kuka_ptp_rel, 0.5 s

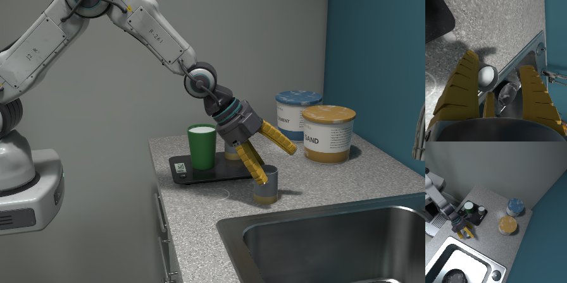R joints 13 40 98 4 90, 639 -136 79, 59 -14 -79, 77 -18 61, 82. Torso joints 528. Camera 330 -1017 477, 19 92 -34, 98 -21 -3

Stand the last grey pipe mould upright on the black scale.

PTP_REL {A1 0.04, A2 1.28, A3 -1.15, A4 -0.11, A5 -0.03}
GRIP(80.9)
